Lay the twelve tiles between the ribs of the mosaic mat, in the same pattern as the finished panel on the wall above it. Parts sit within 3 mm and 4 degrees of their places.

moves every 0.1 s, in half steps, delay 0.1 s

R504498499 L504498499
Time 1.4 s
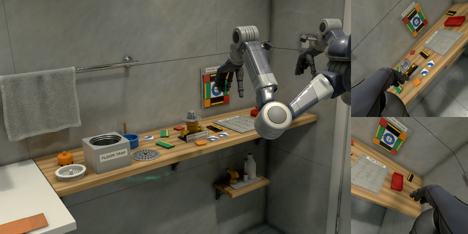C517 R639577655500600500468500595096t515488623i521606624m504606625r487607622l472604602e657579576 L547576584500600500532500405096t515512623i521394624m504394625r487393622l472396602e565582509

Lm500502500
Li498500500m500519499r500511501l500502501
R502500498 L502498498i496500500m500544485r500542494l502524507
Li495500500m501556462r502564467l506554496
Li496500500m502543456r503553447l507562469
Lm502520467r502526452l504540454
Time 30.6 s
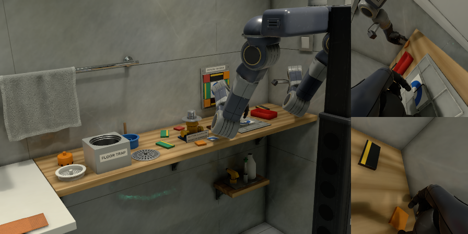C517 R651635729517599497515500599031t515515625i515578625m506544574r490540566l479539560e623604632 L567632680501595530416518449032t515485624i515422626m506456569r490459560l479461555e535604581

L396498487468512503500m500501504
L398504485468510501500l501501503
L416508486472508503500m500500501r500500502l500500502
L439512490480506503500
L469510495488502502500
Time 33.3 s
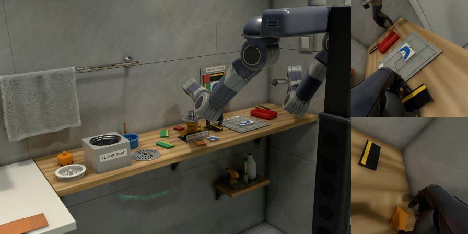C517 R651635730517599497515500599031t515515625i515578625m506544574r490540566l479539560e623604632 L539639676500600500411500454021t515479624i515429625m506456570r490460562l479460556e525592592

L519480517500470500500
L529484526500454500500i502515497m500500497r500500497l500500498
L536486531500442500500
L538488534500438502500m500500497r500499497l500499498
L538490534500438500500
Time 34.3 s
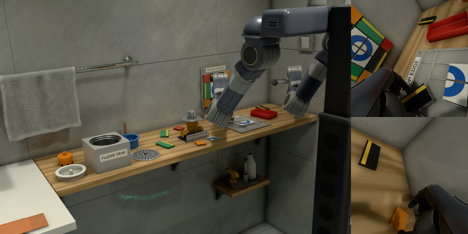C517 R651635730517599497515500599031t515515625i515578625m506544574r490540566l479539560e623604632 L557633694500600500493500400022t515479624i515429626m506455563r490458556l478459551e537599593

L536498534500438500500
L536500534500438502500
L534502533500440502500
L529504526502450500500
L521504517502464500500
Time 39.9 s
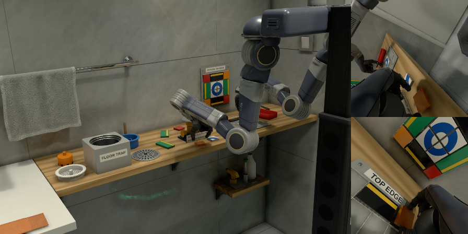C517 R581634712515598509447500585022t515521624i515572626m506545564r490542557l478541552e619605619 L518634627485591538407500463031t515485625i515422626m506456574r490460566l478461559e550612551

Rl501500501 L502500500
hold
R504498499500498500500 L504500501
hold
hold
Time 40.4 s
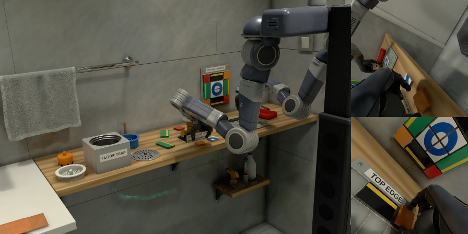C517 R581634712515598509447500585022t514521624i515572626m506545565r490542558l479541553e619605619 L518635627485591538407500464031t515485625i515422626m506456574r490460566l478461559e550612551

R502498500
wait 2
R502510500500502500500
R502522500
R502522500500502500500
R502514500
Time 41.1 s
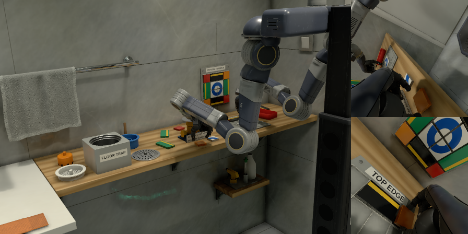C517 R581637713515598509447500585022t514521624i515572626m506545565r490542558l479541553e620605619 L519635627485591538407500464031t515485625i515422626m506456574r490460566l478461559e550612551

R502506500
hold
hold
Rt500503499i500497499 L502518500t500495500i500506500
Rt500499500i500499500 L502534500
Rt500498500i500501500 L504530499t500495500i500506500
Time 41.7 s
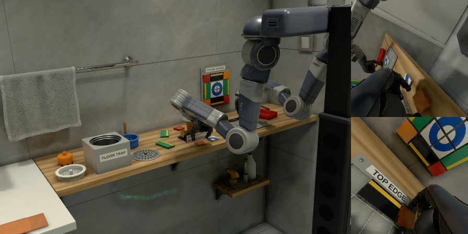C517 R581638713515598509448500585022t514521624i515572626m506545565r490542558l479541553e620605618 L518636627485591538407500463030t515484625i515422626m506456574r490460566l478461559e551612551

R504494499t500497500i500503500 L502516500t500495500i500506500
R504484497t500497500i500504500 L502506500500500500500t500500499i500503500
R498472498500498502500t500496500i500505500m500499502r500500502l500500502 Lt501495499i501507499r500500499
R472470492498488502500m500499505r500500503l500499502 Lt502489498i502512498m500500497r500500497l501499498
R447474485495476505500m500500506r500499504l501497503 Lt502484497i502515496
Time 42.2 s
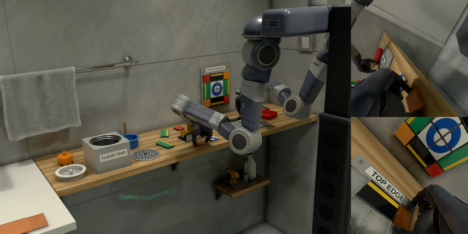C517 R581635712515598509447500585028t514517624i515576625m506544565r490542558l479541553e619605619 L519640627485591538407500464023t514481624i515428626m507456574r490460566l478461559e553613552

R419476477493466509500t501500500m500500506r500500504l501498503e465478512 Lm500500497r500500497l501499497
R400480470492458512500m500500505l500499503 L500500498t502485497i502516496m500500497r500500497
R389486468488452510500r500500502l500500502 L500488498m500500497l500500498e487498494
R394492471488454510500r500500502l500500502 L504476501m500500497r500500497l500500498
R415498476491462508500 L525474518500498500500t501489498i502511498m500500497r500500497l500500498
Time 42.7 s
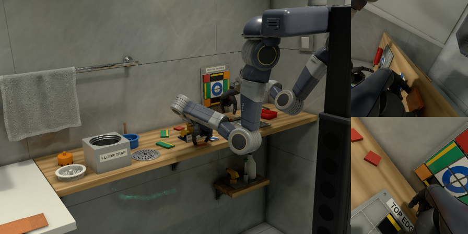C517 R558630706505600505422501563030t515516624i515578626m506544574r490542563l479539558e610599623 L519639627485591538407500463021t515479624i515429625m507456569r490460561l479460556e552612551

R440504482493474505500r500499502 L551478536500496500500t500493499i501507499m500500497l500499498
R472504490495486505500l500500501 L576482552500492500500m500500497r500499498l500499498
R493502497 L590484566500490500500m500499498
L597488571500490500500r499498499
L597490571502490500500t500492499i501508499
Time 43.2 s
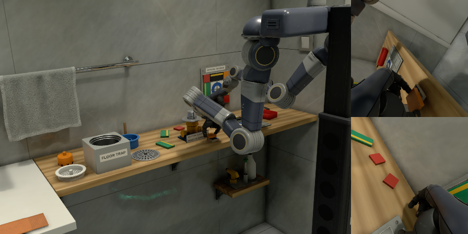C517 R543631702500600500411500545030t515516624i515578626m506544574r490541566l479539559e606594628 L533634638483592537409500459022t515479624i515428625m507456565r491459558l479459553e555613553

L597492571502490500500t500490498i501510498l500500499
L595496571502492500500t501489498i502512498m500500499r500499499
L595500571502492502500t501487498i502513497l500499499e448488531
L593502570500490502500t501486498i502514497r500499498
L576504556502492500500t501485497i501515496m500500499
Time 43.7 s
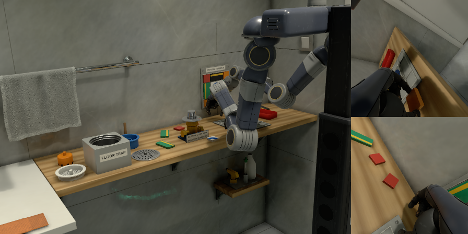C517 R543631702500600500411500545030t515516624i515578626m506544574r490541566l479539559e606594628 L561633659479591535413499450022t515479624i516429626m507455564r490457557l478458552e546611561

L556506541502494500500l500500499
L528504522
hold
Lt501487497i502513497
R502498498 Lt501491499i502508499
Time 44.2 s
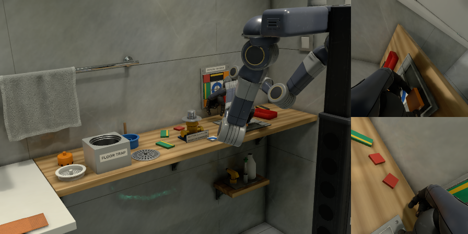C517 R543631703500600500411500545030t515516624i515578626m506544574r490541566l479539559e606594628 L571634667478591534415499447022t515479625i514429625m507455563r490457556l478458551e543610567

Lt500493499i501507499r500500501l501500501
Li501507499m500500501
Lm500500502
Lr500501501l500501501
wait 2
L502510498
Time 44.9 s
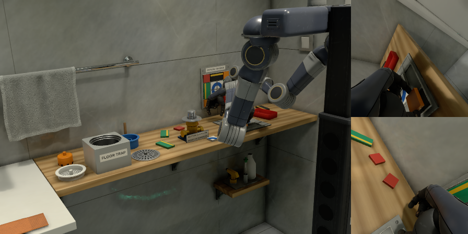C517 R543631702500600500411500545030t515516624i515578626m506544574r490541566l479539559e606594628 L571634667478591534415500447022t515479625i515429626m507455565r490458557l478459552e543610567

L504520499
L504522499
L502516498
hold
hold
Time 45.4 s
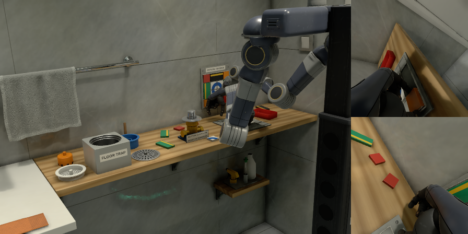C517 R543631702500600500411500545030t515516624i515578626m506544574r490541566l479539559e606594628 L571638667478591534415500447022t515479625i515429626m507455565r490458557l478459552e545611565

L502500500
hold
Lt501494499i501506499
Lt500498500i500502500
Lt500501500i500499500
L502498498t500502500i500498500
L502494498t500503500i500497500
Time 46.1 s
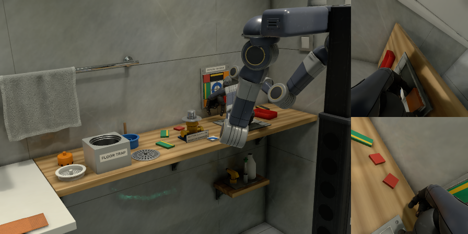C517 R543631702500600500411500545030t515516624i515578626m506544574r490541566l479539559e606594628 L571638667478591534415500447025t515481625i515427626m507455565r490458557l478459552e545611565

L502484500t500504500i500496500
L497472496t500504500i500495500m500501504r500500503l500501503
L477466484502492500500t500502500m500500506r500501504l501501504
L450464468502484500500m500500506l500501503
L427458453502478502500m500500505
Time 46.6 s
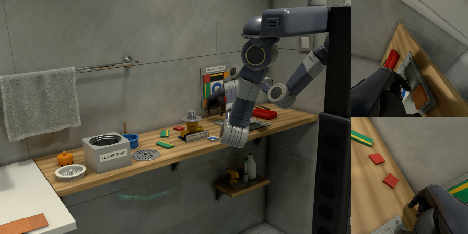C517 R543631703500600500411500545030t515516624i515578626m506544574r490541566l479539559e606594628 L567633665477591534417500444031t514485625i515422626m507456569r490459561l478460555e545611565

R497496496 L410448448502472502500m500501504r500500502l500500502
R481494493 L404442449502470502500
R458492489 L401438454502470502500r500500502
R435496485 L400434460502470502500r500500502l501500502
R422502481 L399430464502470502500r500500502e442488504
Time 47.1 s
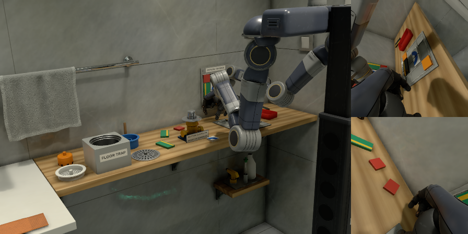C517 R537630701500600500411500545030t515516624i515578626m506544574r490541566l479539559e604592629 L542618652468590530435502424031t514485625i515422626m507457574r490459563l478460557e553613557

R415508480 L397434469500472502500r500500502e430482506
R420514481 L394444471500470502500l500500501e432478505
R439516484 L390460474500470502500r500501501
R460516489 L384478473500470502500
R481510495 L382496475500470502500
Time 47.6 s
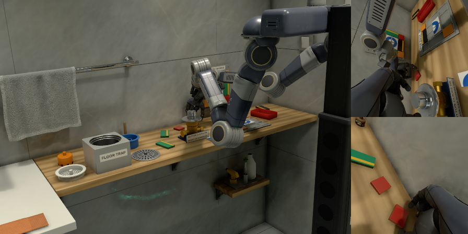C517 R515634696500600500411501545030t515516624i515578626m506544574r490541566l479539559e596581634 L508603643460589520461502408031t514485625i515422626m507457574r490460566l478461559e536608557

L380510475500470502500
L381520477498472502500
L383526477499474504500
L383530479501474504500
L383532479500472502500
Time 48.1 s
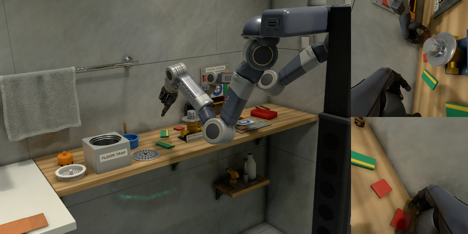C517 R514635696500600500411500545030t515516624i515578626m506544574r490541566l479539559e596581634 L478608637455589509483501401031t514485625i515422626m507457574r490460566l478461559e531605556

L383534479498472502500e465480500
L385536481499472504500e462476502
L385538481499472504500
L386538483498472502500
L386540485500472502500
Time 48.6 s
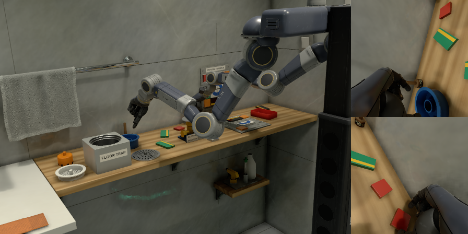C517 R514634696500600500411500545030t515516624i515578626m506544574r490541566l479539559e596581634 L442619631454588494513500401031t514485625i515422626m507457574r490460566l478461559e520598558

L388544486501472504500
L391548488499472504500
L395548491499472504500
L416542494501476504500
L440534496500482502500
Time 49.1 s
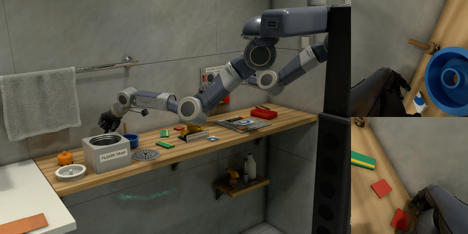C517 R514635696500600500411500545030t515516624i515578626m506544574r490541566l479539559e596581634 L415631627456588483536500407031t514485625i515422626m507457574r490460566l478461559e510588566

L469518499
hold
hold
L506498501500500502500
hold
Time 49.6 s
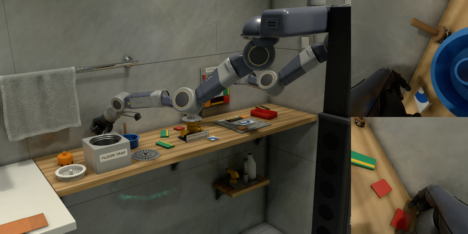C517 R514634696500600500411500545030t515516624i515578626m506544574r490541566l479539559e596581634 L408635627456588480541500409031t514485625i515422626m507457574r490460566l478461559e506581573

hold
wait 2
L506496499
L508494499
hold
hold
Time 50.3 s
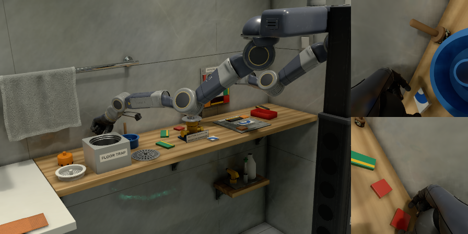C517 R514634696500600500411500545030t515516624i515578626m506544574r490541566l479539559e596581634 L409634627456588480541500409031t514485625i515422626m507457574r490460566l478461559e506582572

hold
R504516499t500505500i500495500
R504532499
R504530499i500494500
R504516499t500504500i500494500
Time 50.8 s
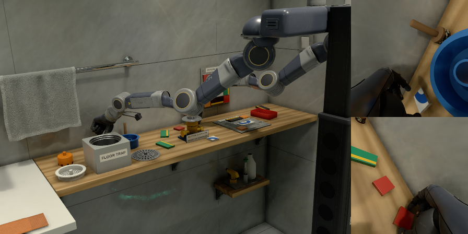C517 R514639696500600500411500545024t515520624i515574626m506544574r490541566l479539559e597581635 L409634627456588480541500409031t514485625i515422626m507457574r490460566l478461559e506582572

Rt500504500i500494500
Rt500502500i500497500
Rt500507499i501492498m500500498r500500499l500501499
Rt501513497i502486496m500500497r500500497l501500497
Rt501514497i502485496m500500497
R504498497t501515497i502485497m500500497r500500497l501501497
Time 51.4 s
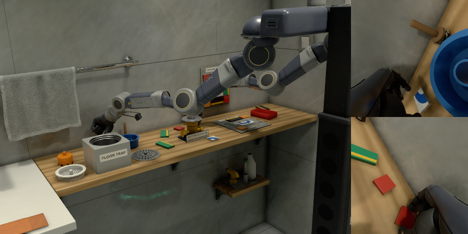C517 R514640696500600500411500545021t515521624i515571625m506544572r490541564l479539558e597582636 L409634627456588480541500409031t514485625i515422626m507457574r490460566l478461559e506582572

R504486497m500500497r500500497l501500497
R508474499500502500500m500500497
R530470499502512500500m500500497r499500497l500500498e503516471
R560474498500522500500e514536451
R590478495500534500500m500500497r500501497l500501498
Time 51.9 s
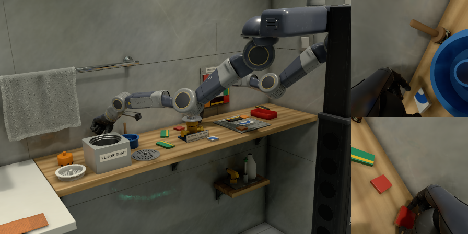C517 R518636696500600500414500550021t515521624i515571625m506544567r490540560l479539554e597584632 L409634627456588480541500409031t514485625i515422626m507457574r490460566l478461559e506582572

R609482496500544500500
R617490497500546500500m500500497r500501498l500501498
R615496499500546500500
R595504498500538498500
R569508499498528498500m500501499r500501499l500501499
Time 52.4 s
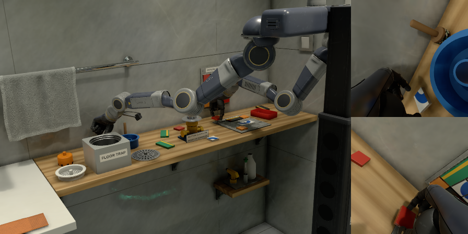C517 R549633695500600501442499581021t515521624i515571625m506544564r490541557l479541552e612601615 L409634627456588480541500409031t514485625i515422626m507457574r490460566l478461559e506582572

R536506500
R512502500500504500500
hold
hold
R502510500
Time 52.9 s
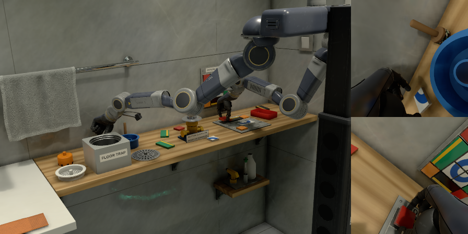C517 R553634695500600500447500585022t515521624i515571625m506545563r490542556l478542551e614602614 L409634627456588480541500409031t514485625i515422626m507457574r490460566l478461559e506582572

R502522500
R504522501
R504516501
R502508500e495496497
hold
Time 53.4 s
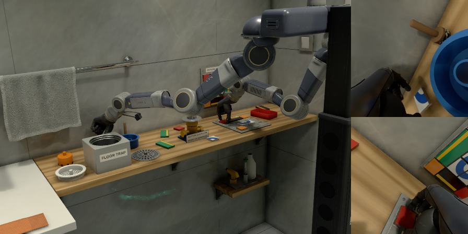C517 R553638696500600500447500585022t515521624i515571625m506545563r490542556l478542551e615603614 L409634627456588480541500409031t514485625i515422626m507457574r490460566l478461559e506581572

hold
hold
Rt501507499i501493499 L502514500t500494500i500506500
Rt500501500i500500501 L502532500498498500500
R502498500t500498500i500501500 L504528499i500506500
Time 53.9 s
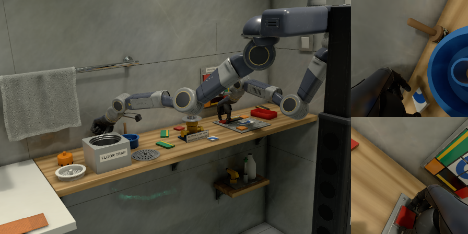C517 R553639695500600500447500585022t515521624i515571626m506545563r490542556l478542551e615602613 L409637627456588480541500409027t515482625i515424626m507457574r490460566l478461559e506581573

R502496500t500497500i500502500 L504514499t500495500i500506500
R504484499t500496500i500503499 Lt501500500i500504500
R506470501500502500500t500492500i500509500m500499503r500499502l500499501 Lt501495499i501507499
R519464517t500485500i500516500m500500506r500497503l501497503 Lt502488497i502511497m500500497r500500497l501500498
R538464536500504500500t500479500i500522500m500500506r500499506l500498505 Lt501486497i502513497
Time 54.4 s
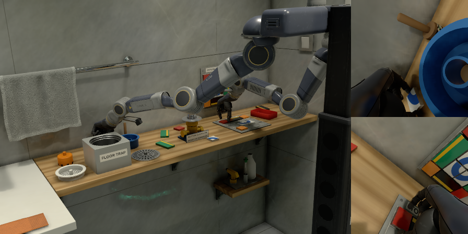C517 R554634696500600500447500585032t515514625i515578626m506544564r490542557l478541551e614602613 L409640627456587479542500409022t515480625i515428626m507457574r490460566l478461559e506581575

R563464558500506500500t500482500i500519500m500500506r500499504 Lt501489498i502511498m500500497r500500497l501500497
R577464572500506500500m500499505r500500503l500500502 L504496499t501488498i502513498m500500497r500500497
R582472580500508500500m500499504r500500502l500501503e485486543 L504486499t501487497i502514497m500500497r500500497l500500498
R583480581500508500500t500499500m500500503r500500502e486484547 L508472501500502500500t501486497i502515496m500500497r500500497l500500498
R585490581500508500500r500500502e493486554 L523456506500506502500t501490498i501510498m500500497r500500497l500500498
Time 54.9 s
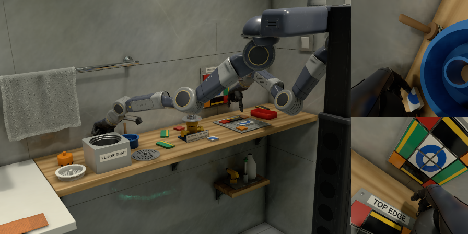C517 R572626714500600500453500588063t515494625i515600625m506543573r490540563l478540557e612600622 L409639627456587479542499409021t515479624i516429626m507457569r490460561l479460556e506581574

R587494581500508500500r500500502l500500501e497486557 L545446515502510500500t500494499i500506499m500500497l500499498
R589498580500508500500r500500502e500482561 L569434525500516500500t500493499m500500497r500499498l500499498
R587500581500508500500l501499502e505480564 L587426532500522500500t501491498i501508498l500499498
R587506581502508500500e509480565 L595428535500524500500t501490498i501510498m500499498r500499498l500499498
R584514579502508500500l501499501e515478566 L600436538500526500500t501488498i501512498r499499499e517520483
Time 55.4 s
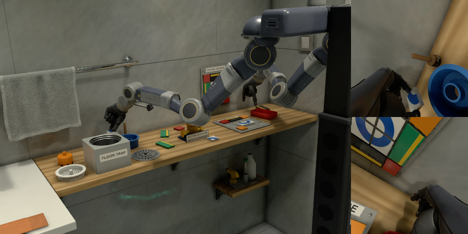C517 R595625736500600499459501591063t515494625i515600625m506544574r490540566l478539559e611595638 L425623634453587486528500404021t515479624i515428625m507457565r490459558l478459553e511590567

R582524580502508500500e523478567 L604444539500526498500t501487498i501513497m500499498r499499499
R577532574502508500500e529480566 L608452541500528498500t501485497i502515496r499499499
R563534558e527484552 L611462542500528498500r500499499
R543528539500504502500 L612468542500528500500i502514497r500498499
R521516519 L615476544500530500500
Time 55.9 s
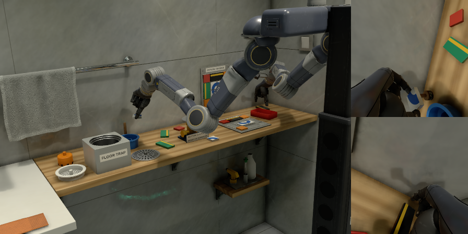C517 R614633755500600499464501593063t515494625i515600625m506544574r490540566l479539560e618590655 L453610645451587498504500400021t515479624i515429625m507455563r490458556l478459552e517596563

R507504503 L615484544500530498500
L613488544500530498500
L612492542500530500500
L615496544500530500500t501490498i501510498l500499499
L615496544500530498500t500494499i500506499e509504515
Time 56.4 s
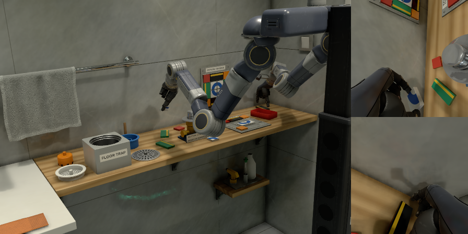C517 R616634757500600500465500594063t515494625i515600625m506544574r490540566l479539560e619589657 L487607658452587513473500404022t515479624i515429625m507455563r490457556l478458551e524601566

L612498542500530498500m500500501r500500501l501500500e505500517
L612500542500528500500m500500502r500501501l501501501e506502521
R502498498 L612504542500528500500
L612508542500530498500
L611514542502530498500
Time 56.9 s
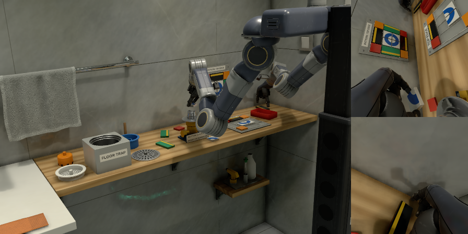C517 R616634757500600500465500594063t515494625i515600625m506544574r490540566l479539560e619589657 L518607671458587525448499415022t515479624i515428625m507455565r490458557l479459552e526601572

L611522542502528500500
L608530541500528500500
L606538539500528500500
L600548538502528500500t500493499i501507499r500500501l500500501
L597556536502526500500t500491498i501509498
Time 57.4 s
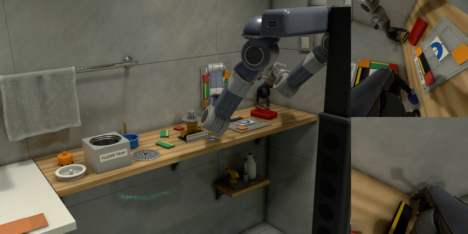C517 R616634757500600500465500594063t515494625i515600625m506544574r490540566l479539560e619589657 L545615681465587534429499430022t515479624i515428625m507455565r490458557l479459552e530602578

L593562535500524500500t500490498i501510498m500500499r500499499l500500499e513496528
L587566532500524500500t501488498i502512498e511494529
L567558525502518498500t501487497i502513497m500500498e512496522
L545544517502512498500t501485497i502514497
L521522507502506500500l500499500
